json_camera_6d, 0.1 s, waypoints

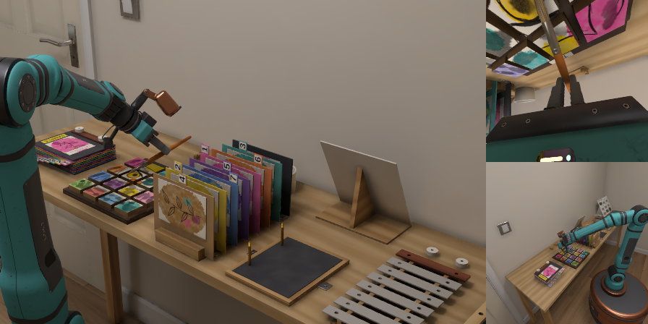R -215 -36 1919, 60 53 60, -49 -35 80, 12. Camera 817, 0 -92 -40
{"arm": {"position": [-0.215, -0.036, 1.919], "rotation": [-0.631, 0.775, -0.043, -0.486, -0.352, 0.800], "gripper": 0.012}}

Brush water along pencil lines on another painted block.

{"arm": {"position": [-0.205, -0.038, 1.923], "rotation": [-0.630, 0.775, -0.041, -0.486, -0.352, 0.800], "gripper": 0.000}}
